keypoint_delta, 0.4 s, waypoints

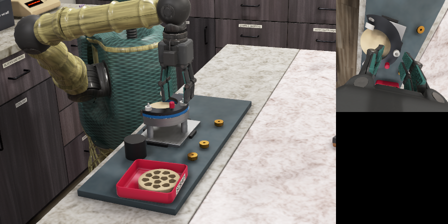R 0 535 1353, 0 100 0, 92 0 -40, 50. Camera 1700, -2 40 92, 100 5 0

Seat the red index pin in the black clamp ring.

R478491464498499500498500499
